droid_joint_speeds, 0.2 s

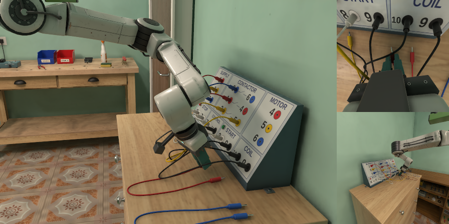R joints -23 81 111 102 -46 -79 -108, 803 -156 34, 47 15 -87, 30 -95 0, 11. Torso joints 592. Base. Camera 544 -862 451, 20 92 -33, 98 -21 1

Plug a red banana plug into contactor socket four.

[0.14, 0.13, -0.24, 0.24, -0.39, -0.26, 0.03, 1.00, -0.005, 0.000, 0.000, 0.00]
